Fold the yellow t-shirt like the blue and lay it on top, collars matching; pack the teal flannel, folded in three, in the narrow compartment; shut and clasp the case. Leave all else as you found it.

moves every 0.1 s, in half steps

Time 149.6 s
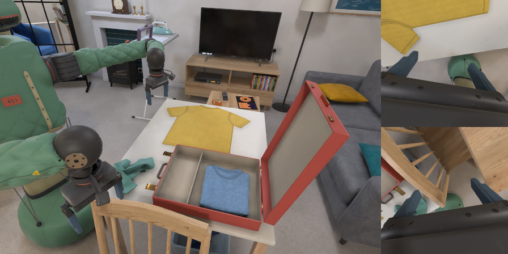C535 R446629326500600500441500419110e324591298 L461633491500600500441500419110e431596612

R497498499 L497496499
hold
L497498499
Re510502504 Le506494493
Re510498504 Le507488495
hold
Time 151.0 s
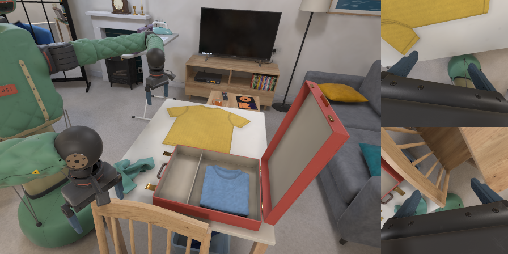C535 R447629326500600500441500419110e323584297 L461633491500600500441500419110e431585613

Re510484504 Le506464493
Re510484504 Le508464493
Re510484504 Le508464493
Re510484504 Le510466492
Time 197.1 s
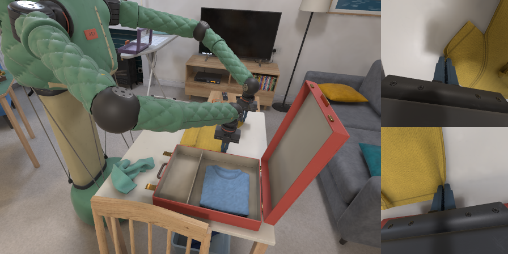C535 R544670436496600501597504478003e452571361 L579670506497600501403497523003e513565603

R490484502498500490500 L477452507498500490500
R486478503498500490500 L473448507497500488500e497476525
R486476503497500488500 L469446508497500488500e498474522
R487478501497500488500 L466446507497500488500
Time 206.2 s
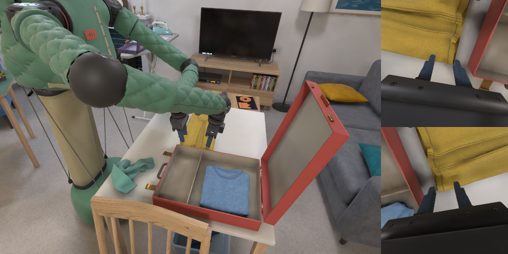C535 R526659440489598514525490596041e450547354 L496659446516599507477510403040e497614568

hold
R499496503 L498496501
hold
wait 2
L500498504
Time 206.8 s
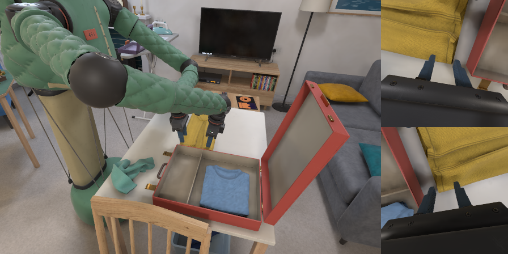C535 R526659440489598513525490596041e450548354 L496659446516599507477510403040e497614568

L502498506
hold
L499496503
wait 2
R498512501499500496500 L497514499501500502500
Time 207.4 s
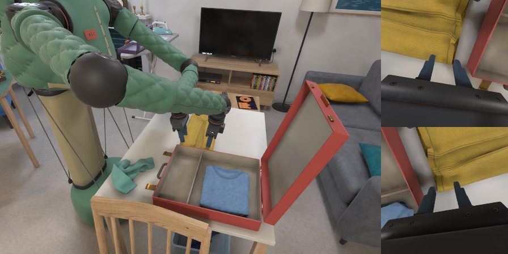C535 R526659440489598513525490596041e450548354 L496659447516599507477510403040e497614568

R497528499496500495500 L499530496500498504500
R496536500496500495500e512524514 L499534496500498506500
R498530501498500494500e512516513 L499528496500500506500
R498524501498500494500e509518511 L497524497500500504500e495508493
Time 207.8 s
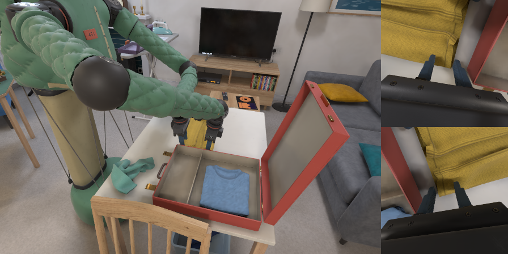C535 R526666439492599511524491597041e451550355 L497666445512599507477510403040e495617567

R496518501e508520510 L497520499497500503500e496506495
R496514501499500496500 L497514499499500503500
R496512501 L498512501
R498508501 L498506501499500503500
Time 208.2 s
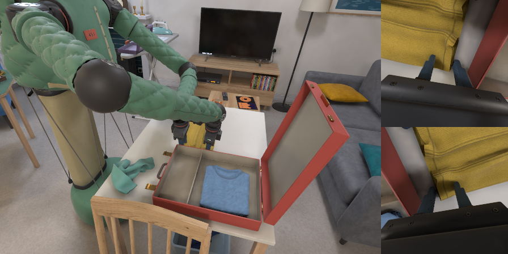C535 R526670439495599511524491597041e451552355 L496670445510599507477509403040e495618567

L500502500
hold
hold
R500504506497500499493 L500502506500500500493
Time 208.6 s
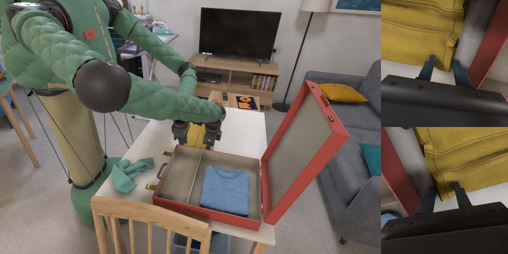C535 R526670439495599510524491597041e451552356 L496670445508599507477508403040e494619567

R501502513 L501502513497500499500
R503502518498500501500 L503502518
R502502521498500501504 L503502518498500501493
R500502515496500501493 L502502516496500501500
